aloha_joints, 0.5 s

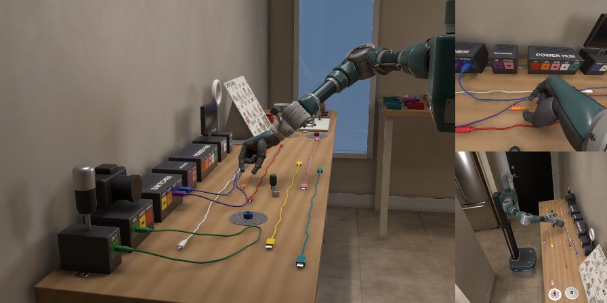R joints 89 50 -119 101 -149 31 -63, 611 -129 52, 14 49 -86, 96 -27 0, 13, tips 15 27 124, 15 67 125, 7 44 74, -10 40 66, -21 39 60. Torso joints 740. Base. Camera 195 1289 454, 31 -92 -23, -95 -32 -2
[1.560, 0.881, -2.073, 1.763, -2.603, 0.536, -1.093, 0.14, 0.015, 0.027, 0.124, 0.015, 0.067, 0.125, 0.007, 0.044, 0.074, -0.010, 0.040, 0.066, -0.021, 0.039, 0.060, 0.740, 0.000, 0.000, 0.000]

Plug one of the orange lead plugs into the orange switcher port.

[1.550, 0.863, -2.078, 1.702, -2.512, 0.419, -1.250, 0.04, 0.016, 0.029, 0.124, 0.015, 0.065, 0.125, 0.006, 0.043, 0.074, -0.010, 0.041, 0.066, -0.021, 0.040, 0.060, 0.741, 0.000, 0.000, 0.000]
